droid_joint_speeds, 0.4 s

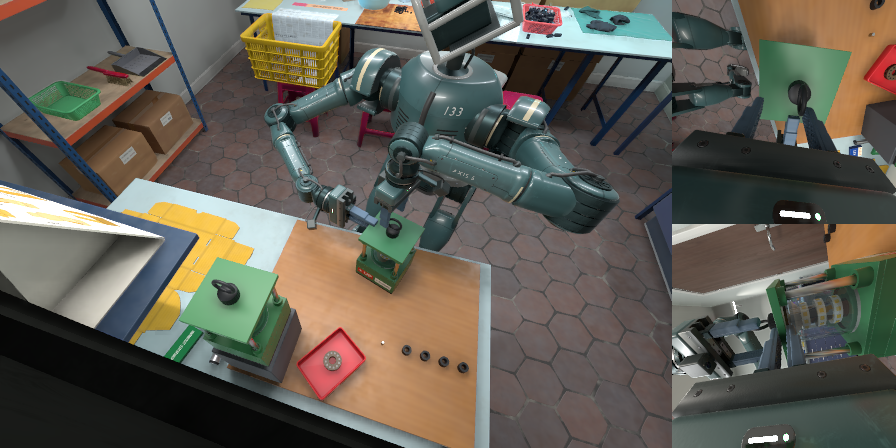R joints 63 43 -80 106 -16 31 -6, 415 34 194, -4 100 0, 0 0 -100, 9. L joints 110 29 -89 106 110 -96 -16, 393 73 242, 0 1 -100, 100 -7 0, 56. Torso joints 345. Base. Camera 823 243 816, -46 -37 -81, -61 79 -1

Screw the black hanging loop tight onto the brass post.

[0.00, 0.00, 0.00, 0.00, 0.00, 0.00, 0.00, 1.00, -0.02, 0.06, -0.01, -0.08, -0.04, -0.03, -0.14, 0.49, 0.000, 0.000, 0.000, 0.000]
